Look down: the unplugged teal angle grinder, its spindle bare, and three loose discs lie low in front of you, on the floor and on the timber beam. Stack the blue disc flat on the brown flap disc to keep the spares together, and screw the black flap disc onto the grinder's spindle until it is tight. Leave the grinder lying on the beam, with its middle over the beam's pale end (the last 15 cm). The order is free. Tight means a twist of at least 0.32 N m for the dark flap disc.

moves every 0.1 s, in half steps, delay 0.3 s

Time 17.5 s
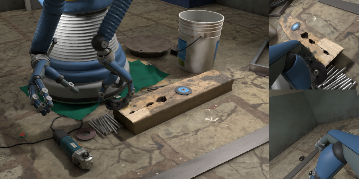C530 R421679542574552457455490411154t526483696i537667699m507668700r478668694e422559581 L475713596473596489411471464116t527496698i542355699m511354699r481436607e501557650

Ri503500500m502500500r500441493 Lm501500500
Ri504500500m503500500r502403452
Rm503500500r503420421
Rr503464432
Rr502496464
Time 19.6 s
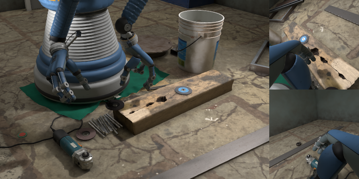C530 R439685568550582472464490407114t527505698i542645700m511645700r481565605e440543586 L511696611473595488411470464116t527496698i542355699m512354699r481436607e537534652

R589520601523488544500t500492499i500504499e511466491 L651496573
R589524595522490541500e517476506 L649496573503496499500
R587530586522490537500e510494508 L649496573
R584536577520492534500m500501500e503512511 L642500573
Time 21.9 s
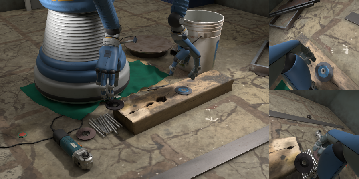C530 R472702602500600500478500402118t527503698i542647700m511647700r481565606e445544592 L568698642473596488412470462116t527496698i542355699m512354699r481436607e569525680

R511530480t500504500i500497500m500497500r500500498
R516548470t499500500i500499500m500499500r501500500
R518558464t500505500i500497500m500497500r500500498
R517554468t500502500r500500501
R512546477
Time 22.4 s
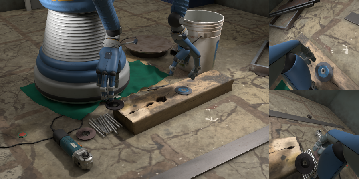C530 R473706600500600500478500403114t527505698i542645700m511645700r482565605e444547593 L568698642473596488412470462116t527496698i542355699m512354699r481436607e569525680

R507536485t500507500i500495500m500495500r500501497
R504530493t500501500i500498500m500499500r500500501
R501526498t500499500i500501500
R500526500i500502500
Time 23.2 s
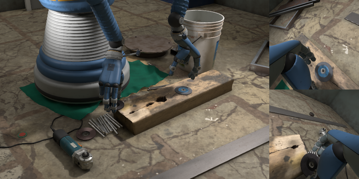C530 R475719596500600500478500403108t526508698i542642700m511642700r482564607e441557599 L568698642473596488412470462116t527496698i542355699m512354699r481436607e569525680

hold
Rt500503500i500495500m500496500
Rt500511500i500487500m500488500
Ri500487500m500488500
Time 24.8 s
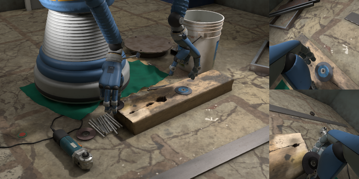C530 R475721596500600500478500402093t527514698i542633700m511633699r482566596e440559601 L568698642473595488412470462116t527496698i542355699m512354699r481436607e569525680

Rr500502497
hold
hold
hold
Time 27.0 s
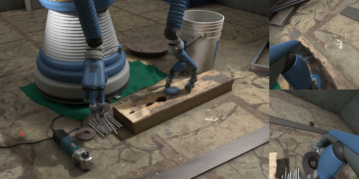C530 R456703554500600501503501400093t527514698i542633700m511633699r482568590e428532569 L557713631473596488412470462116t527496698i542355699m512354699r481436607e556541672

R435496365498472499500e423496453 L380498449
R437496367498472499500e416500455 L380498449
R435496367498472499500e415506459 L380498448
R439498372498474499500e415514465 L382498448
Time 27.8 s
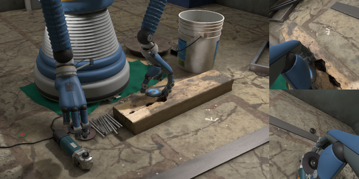C530 R439703517500600502531502405093t527514698i542633700m511633699r482568590e405530555 L525713617474596489412472462116t527496698i542355699m511353699r481436607e537546659

R478544446 L380498449
R484548454 L380498448
R487544464 L382496448m500499500
R491532476 L389498454
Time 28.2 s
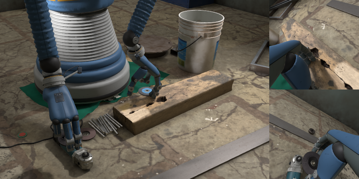C530 R433708504499600502538502408093t527514698i542633700m511633699r482568590e398537555 L507713609473596489412471462116t527496698i542355699m511355699r481436607e525549654

L399496456
L417496466
L437496473
R502496501496500499500 L456496481
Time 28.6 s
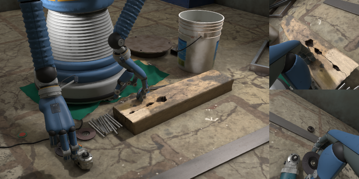C530 R430715499499600502538502408093t527514698i542633700m511633699r482568590e395546558 L490713602473596489412471462116t527496698i542355699m511355699r481436607e512553651

L465496484
L468496487
L472496489
L477498492
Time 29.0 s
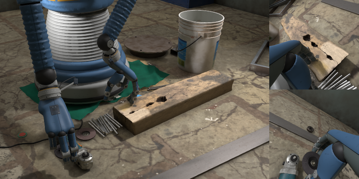C530 R430715498500600500538500407093t527514698i542633700m511633699r482568590e395546558 L480713597473596489412471462116t527496698i542355699m511354699r481436607e505555650

hold
hold
hold
hold
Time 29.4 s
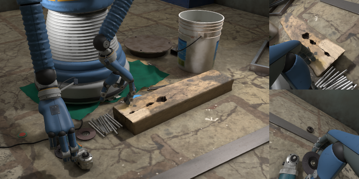C530 R431715498500600500538500408093t527514698i542633700m511633699r482568590e395547558 L476713596473596489412471462116t527496698i542355699m511354699r481436607e501556650

hold
hold
R501494503 L501496503
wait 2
L502496501
hold
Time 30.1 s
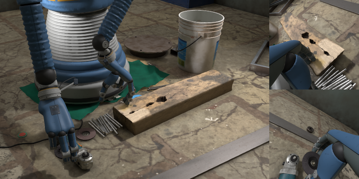C530 R431715498500600500538500408093t527514698i542633700m511633699r482568590e395547558 L476713596473596488412471462116t527496698i542355699m511354699r481436607e501556650

hold
R520498509 L509484503501508498500
R540502518 L517470506501518498500
R566506528 L528452509502530494500
R577508534 L538440513502540494500
R579508535499500502500 L544438515503548492500
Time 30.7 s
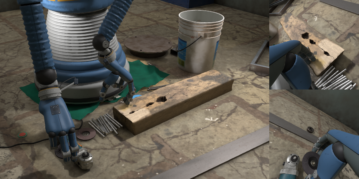C530 R433716499501600500538500407093t527514698i542633700m511633699r482568590e396547559 L477712596473596489411471464116t527496698i542355699m511354699r481436607e503555649

R573508533 L547444516503552492500
R555510525 L550458521503554492500
R535512516 L549472523500554494500
R516516508 L551480525500554494500
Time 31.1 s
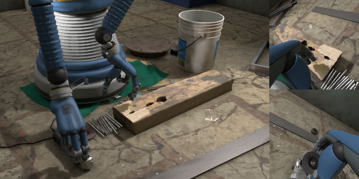C530 R444718504500600501538501407093t527514698i542633700m511633699r482568590e405549564 L483704598475597495404475485116t527496698i542355699m511354699r481436607e511544645

R507518504 L549484523498552493500
R501518503 L551486525498552493500
R499514502 L551486525498552493500
R499512502 L551486525498552493500
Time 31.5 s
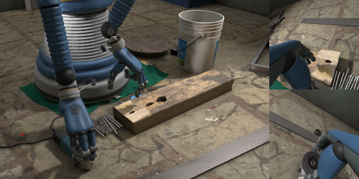C530 R448721506499600501538501408093t527514698i542633700m511633699r482568590e408553568 L490700601478598501403478513116t527496698i542355699m511354699r481436607e517536644

R499508502 L551486525498552493500
L551484525498552493500
R499500502 L550486527498552493500
L550486527498552493500
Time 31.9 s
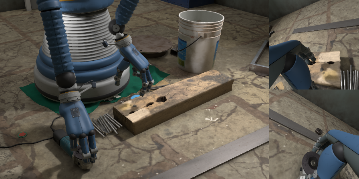C530 R448724506500600501538501408093t527514698i542633700m511633699r482568590e407557571 L498699605483598505410482540116t527496698i542355699m511354699r481436607e522531643

L550486527498552493500
L550488527498552493500
L550488527497552495500
L542492533497552495500
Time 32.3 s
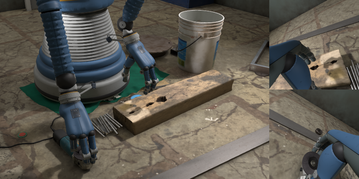C530 R448724505500600500538500408093t527514698i542633700m511633699r482568590e407558571 L507697609489599508426487566116t527496698i542355699m511354699r481436607e527526644

L537496535495552496500
L526500542497552497500
L518506546496552499500
L512510552496554501500e554516539
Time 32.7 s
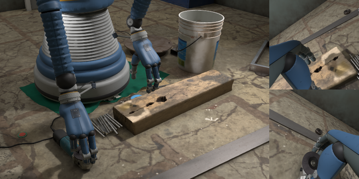C530 R448724505500600500538500408093t526514698i542633700m511633699r482568590e407558571 L513696613494599509444489582116t527496698i542355699m511354699r481436607e533523646

L510514554496554501500e557520544
L509514556495552503500e556522546
L507516555495552503500e552524547
L505514554495552503500
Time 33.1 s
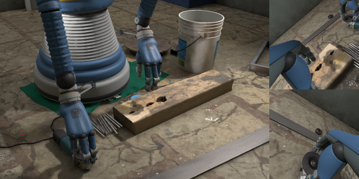C530 R448724505500600500538500408093t526514698i542633700m511633699r482568590e407558571 L516698620498600508473492596116t527496698i542355699m511354699r481436607e540524651

L506516557497552503500
L506516557497552503500
L506516557497552503500
L507516555495552503500
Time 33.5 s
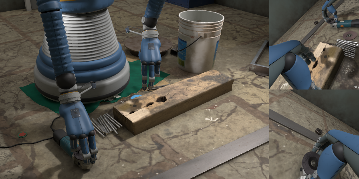C530 R448724505500600500538500408093t526514698i542633700m511633699r482568590e407558571 L517700627499600506497494600116t527496698i542355699m511354699r481436607e547527657

L507514555496552501500
L509516556496552501500
L507516555497552501500
L509516556497554501500
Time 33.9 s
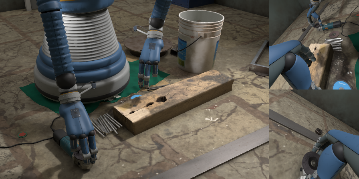C530 R448724506500600500538500408093t526514698i542633700m511633699r482568590e407558571 L518702635500600504525496597116t527496698i542355699m511354699r481436607e552529662

L507514555497554503500
L508514553497552503500
L506514551497548501500
L506512544497542501500
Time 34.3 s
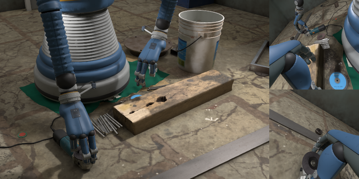C530 R448724506500600500538500408093t526514698i542633700m511633699r482568590e407558571 L519705643501600502552498586116t527496698i542355699m511354699r481436607e555531666

L504510537498534499500
hold
L502502513500510500500
hold
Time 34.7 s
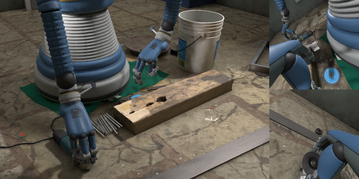C530 R448724506500600500538500408093t526514698i542633700m511633699r482568590e407558571 L520707651500600500572500569116t527496698i542355699m511354699r481436607e555534667

hold
hold
hold
hold
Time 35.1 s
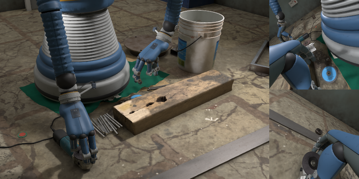C530 R448724506500600500538500408093t526514698i542633700m511633699r482568590e407558571 L520708651500600500574500568116t527496698i542355699m511354699r481436607e554534667

hold
L498498499
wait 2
Rt501507500i500497500m500497500 L488514498500506500500t500494500i500506500m500505500
Rt499500500i500499500m500499500 L477530499500512500500
Rt500498500i500502500m500501500 L465548499500518500500t499498500i500502500m500501500
Rt500497500i500503500m500503500 L460556499500522500500t500494501i500503501m500502500r500500498
Rt501497500i500504500m500504500 L458560501499522497500t500499500i500501500r501500500
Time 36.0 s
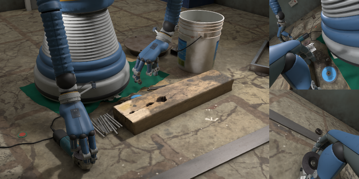C530 R448724506500600500538500408094t526513698i542633700m511633700r482568590e407558571 L519708651500600500574500567110t527493698i542358699m511357699r481436607e553536666

Rt501493500i500508500m500509500r500498504 L456560498499522497500t500498500i500502500m500503500
Ri500509500m500509500r500498508 L461560497499520497500t500498500i500502500r500499500
R498490499t500499500i500504500m500504500r500498508 L467562497498516499500t499500500i500500501r499500500
R498476499t500498500i500504500m500503500r500499509 L475560498498512499500
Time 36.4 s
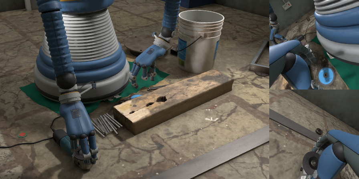C530 R449724506500600500538500408101t526510698i542637700m511637700r482568590e407559571 L514717651499600500581500558103t527489698i542361700m511360699r482436606e545545664

R498456499i500502500r500499508 L482560498t500501500i500499500
R499438502501502498500r500499506 L488560498
R500430506500502494500 L491558497
R503424518499508485500 L494550498
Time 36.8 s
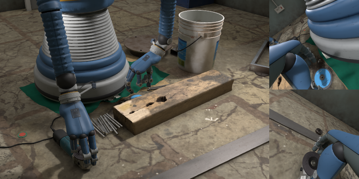C530 R448723506500600500538500408114t526505698i542645700m511644700r482565602e407556569 L509727651499600501586500551102t526489698i542361700m511361699r481435606e537555665

R506420532498512474500r500500501 L496540499
R513416544497516463500 L498530499
R517414550497518457500 L499522497
R520412553497520453500 L498518499499500497500
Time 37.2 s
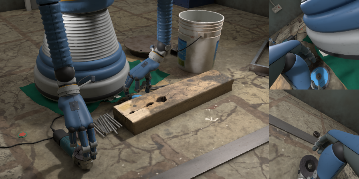C530 R449713507504600497536496407116t526504698i542645700m511645700r482565606e406544561 L507736650499600501587501550102t526489698i542361700m511361699r481435606e531564669

R523412556497520451500 L500516500
R522412556498520449500e427494473 L499516502
R522418554497518451500e430504481 L499516502
R519428544497516457500 L500510500
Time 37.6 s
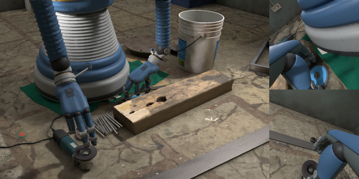C530 R452701513524597492525486404116t526504698i542645700m511645700r482565606e398537555 L507740650499600501586500550102t526489698i542361700m511361699r481435606e529568671

R515444537497512463500
R509464524
L501508503
Lt499499500m500499501
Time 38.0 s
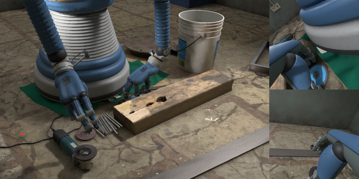C530 R456688521544589486511479403116t527504698i542645700m511645700r482565606e389537552 L507741650500600500587500550102t527490698i542361700m511362699r481436606e528569672

R500494500501500496500
hold
hold
L503510503m500499502
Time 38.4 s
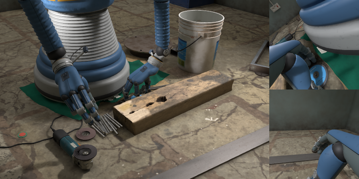C530 R457685523550585484507478403116t527504698i542645700m511645700r482565606e387538552 L507741650500600500587500550102t527490698i542361700m511362699r481436606e528569672

L505512504i500504500m500504501
Lt499500500i500512500m500512501
hold
Li500511500m499512500
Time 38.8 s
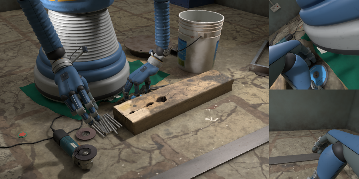C530 R457685522551585484507478403116t527504698i542645700m511645700r482565606e387538552 L507741650499600500587501550102t527490698i542362700m512362699r481436606e528569672

Lt499498500i500505500m499512500
Lt499496501i500501500m499502500
Lt499492500i500501499m499502499r500500497
Lr500499496
Lt499493500i499503500m499504500r500500496
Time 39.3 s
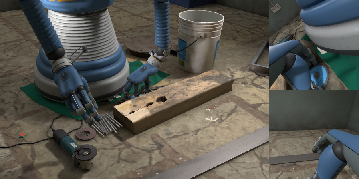C530 R457685522551585484507478403116t527504698i542645700m511645700r482565606e387538552 L506741649499600499587501550097t528493698i542374700m512366700r481436606e528569672

Lr500499497
hold
hold
L504510506r500500499
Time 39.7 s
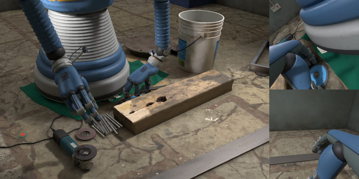C530 R457685522551585484507478403116t527504698i542645700m511645700r482565606e387538552 L507741649499600500587501550097t528490698i542371699m512364699r481435602e528569672

L504506506
L504504506
L503502505
L503498503
L501496503i500505500r500500499
L501492503i500506500m500503500e508496501
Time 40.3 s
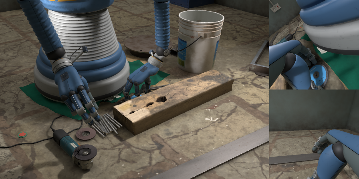C530 R457685522551585484507478403116t527504698i542645700m511645700r482565606e387538552 L507741650499600500587501550096t527489698i542371700m511365699r481434600e528569672

L501488503t500495500m500502500e511492499
L501484503i500506499m500502499e512488496
L500482500t501495500i500506499m500503499
Lt500495500i500505500m500503500
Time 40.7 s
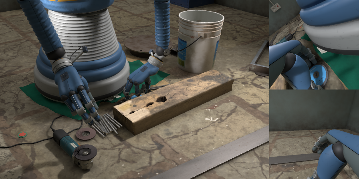C530 R457685522551585484507478403116t527504698i542645700m511645700r482565606e387538552 L507740650500600500587500550091t527487698i542372700m511368700r481434599e529568672

L499490502t500495500i500503500m500504500
Lt499494500i500503500m500504500r500500499
Lt499495500i500498500m500504501r501501507
L500496500t499495500m500504501
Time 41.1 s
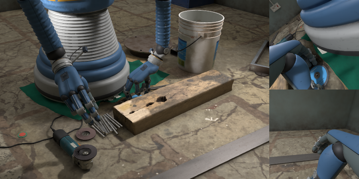C530 R457685522551585484507478403116t527504698i542645700m511645700r482565606e387538552 L507739650500600500586500550081t527482698i542379699m511371699r481434599e531566671

Lt500499500i500498500m500500501
Lt500498500m500499500
Lt500503500i500496501m500495500
Lt500509500i500489501m500490500
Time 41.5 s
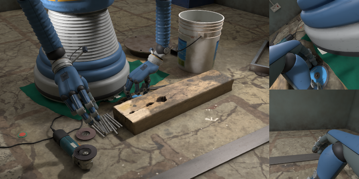C530 R457685522551585484507478403116t527504698i542645700m511645700r482565606e387538552 L507738650500600500587500550072t526475698i542378699m511376700r482435606e531565670

Lt500512500i500486500m500489500
Lm500492500
hold
L499498502
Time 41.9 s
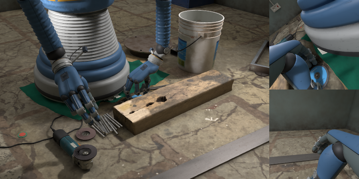C530 R457685522551585484507478403116t527504698i542645700m511645700r482565606e387538552 L507738650500600500587500550090t526483698i542367700m511366700r482435606e531565670

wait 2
L503502503499500502500
L505506504
L504510506
L503512505
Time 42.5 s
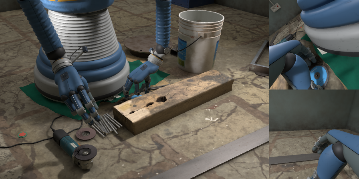C530 R457685522551585484507478403116t527504698i542645700m511645700r482565606e387538552 L507738650500600500587500550098t526487698i542363700m511363700r482435606e531566671

L501508503
L500504500498498499500
hold
hold
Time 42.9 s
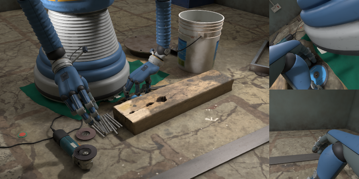C530 R457685522551585484507478403116t527504698i542645700m511645700r482565606e387538552 L508740651499600500587501550098t526487698i542363700m511363700r482435606e530568673

hold
Lt500492500i500506500m500506500
Lt500486500i500512500m500512500
Lt500499500i500512500m500512500
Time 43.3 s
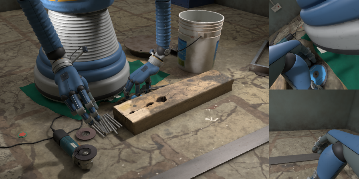C530 R457685522551585484507478403116t527504698i542645700m511645700r482565606e387538552 L508741651499600500586501551098t526487698i542363700m511363700r482435606e530569673

Lt500498500i500499500m500499499
Lt501494500i499498500m500498499r500500496
Lr500500495
Lt500493500i499502500m500502500r500500495
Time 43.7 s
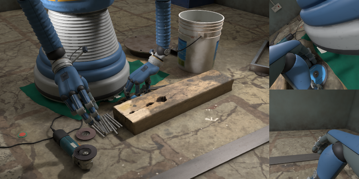C530 R457685522551585484507478403116t527504698i542645700m511645700r482565606e387538552 L507740650499600499586501551088t526485698i542371700m511371700r482435606e530568673

Li500503500r500500495
Lr500500495
Lr500499496
Lr499499496
